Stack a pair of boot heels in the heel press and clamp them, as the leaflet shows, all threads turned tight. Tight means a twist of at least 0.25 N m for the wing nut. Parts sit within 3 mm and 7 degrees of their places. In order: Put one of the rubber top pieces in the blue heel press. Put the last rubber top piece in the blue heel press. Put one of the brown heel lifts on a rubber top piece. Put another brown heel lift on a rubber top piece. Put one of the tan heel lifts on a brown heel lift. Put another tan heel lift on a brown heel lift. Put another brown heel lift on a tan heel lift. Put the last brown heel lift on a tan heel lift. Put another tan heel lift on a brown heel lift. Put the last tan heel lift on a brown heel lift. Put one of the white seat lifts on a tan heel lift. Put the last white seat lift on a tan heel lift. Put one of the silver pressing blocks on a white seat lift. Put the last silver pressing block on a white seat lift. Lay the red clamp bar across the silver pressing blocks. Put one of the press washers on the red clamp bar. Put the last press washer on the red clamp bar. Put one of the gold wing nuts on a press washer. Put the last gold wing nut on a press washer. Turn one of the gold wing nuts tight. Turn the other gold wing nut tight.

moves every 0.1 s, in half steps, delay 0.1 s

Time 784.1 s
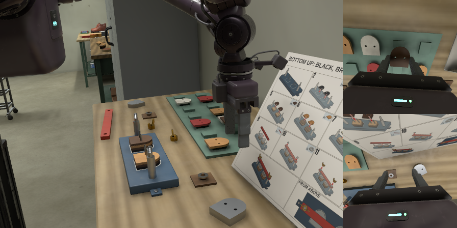C518 R528571416500600500518500402067e487469362 L535584489500600499515499401053e479483526

L402470424500496502500e496478504
L398488418500496502500
L398496418500496500500
L396500420
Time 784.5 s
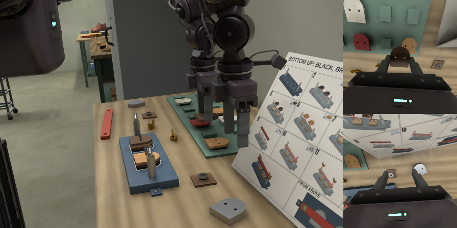C518 R527571416500600500518500402067e487469362 L514578472500600500517500402053e478476529

L394500420500498502500
L394500418500496502500
L398498420
L407498428500498500500e509512442
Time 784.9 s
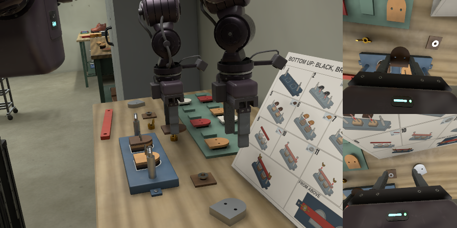C518 R527571416500600500518500402067e487469362 L491578453500600500520500402053e480479521

L421500438500498500500e505496440
L447500463e501484456
L472498483e498486476
L488498496e498490490
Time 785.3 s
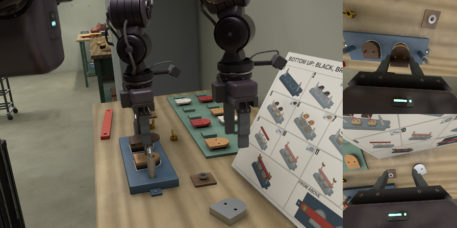C518 R527571416500600500518500402067e487469362 L477578442500600500521500402053e481478509

Le500498498
hold
L498498500500498500500
hold
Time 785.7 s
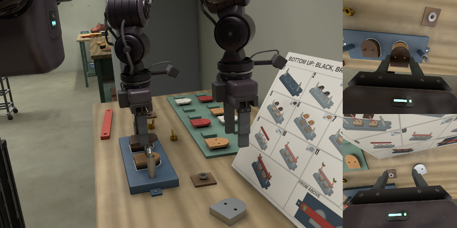C518 R528571416500600500518500402067e487468363 L476578441500600500521500402053e481477508

hold
hold
hold
L500498504
hold
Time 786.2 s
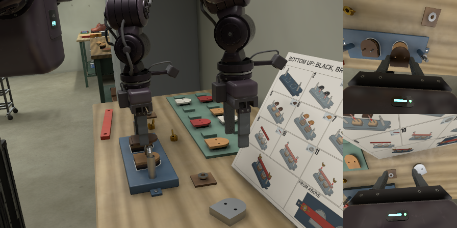C518 R527571416500600500518500402067e487469362 L476578441500600500522500402053e481477507

hold
hold
L498506502
L498514502
L498518502
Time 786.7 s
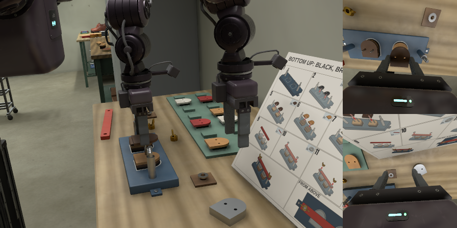C518 R527571416500600500518500402067e487469362 L476578441500600500522500402053e481478508

L498516502
L498514502
L498514502
L498520502
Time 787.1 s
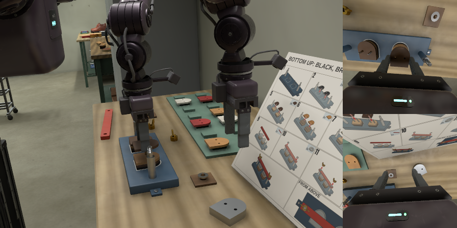C518 R528571416500600500518500402067e487469362 L476582441500600500522500402053e481480507

L498528502
L498526502
L498518502498500500511
L498508502
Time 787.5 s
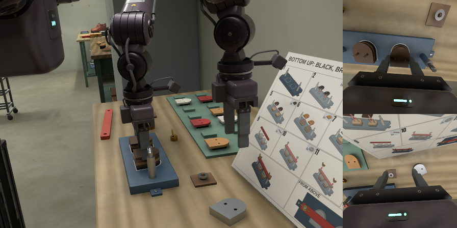C518 R527571416500600500518500402067e487469362 L476588441500600500522500402053e481483506

L498502502500500500500
hold
hold
hold
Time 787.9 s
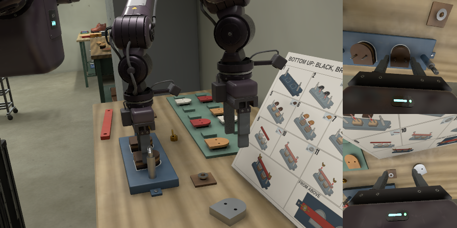C518 R527571416500600500518500402067e487469362 L477589441500600500522500402064e481484506

L496496500
L496482500
L498468504
L506458514
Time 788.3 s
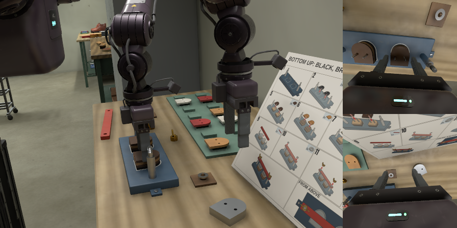C518 R528571416500600500518500402067e487469362 L476587441500600500522500402064e481483506

L513454528500500500503
L529468553500502500500
L546488579
L556500597e486482580
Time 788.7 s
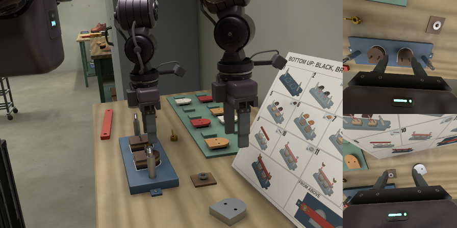C518 R527571416500600500518500402067e487469362 L482579450500600500521500402064e481478514

R498498504 L560502605e480482578
R496498514 L562502605500502500500e476486576
R493498528 L562504605e475492570
R491498550 L562506605e475494560
